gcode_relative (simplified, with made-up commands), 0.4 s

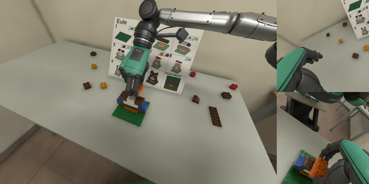R 476 -62 126, 1 0 -100, -83 55 -1, 41, tips 15 17 125, 23 73 125, 6 73 125, -10 41 57, -21 42 52. L 498 299 333, 0 -1 -100, -99 17 0, 96, tips 15 12 123, 21 -106 124, 4 -106 125, -13 -107 122, -28 -104 102. Base. Head -9 29. Camera 223 -14 382, 67 -14 -73, -15 -99 5

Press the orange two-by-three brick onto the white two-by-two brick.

T1 G91 G1 X0.8 Y13.7 Z-9.9 A0.3 B0.1 C1.9 S26.2
T1 M100 (ring) -0.1 1.1 -1.0
T1 M100 (little) -0.4 0.3 -1.2
